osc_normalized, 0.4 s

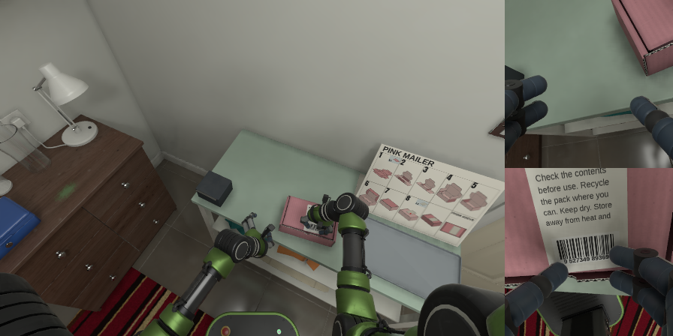R 471 -247 89, 3 -3 -100, -29 -96 2, 34, tips 0 -26 146, 12 25 147, -12 25 146. L 457 -37 138, 74 -16 -66, -56 -69 -46, 69, tips 0 44 145, 12 -42 147, -12 -42 146. Base. Head 0 54. Camera 120 -15 987, 57 1 -82, 0 -100 -1

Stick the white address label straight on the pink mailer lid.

[0.022, -0.002, -0.033, 0.000, 0.000, 0.000, 0.72, 0.000, 0.048, 0.000, 0.000, -0.039, 0.000, 0.000, -0.040, 0.002, 0.006, 0.000, -0.002, 0.000, 0.000, 0.000, -0.11, 0.000, 0.000, 0.000, 0.000, 0.000, 0.000, 0.000, 0.000, 0.000, 0.000, 0.000, 0.000, 0.000, 0.000]
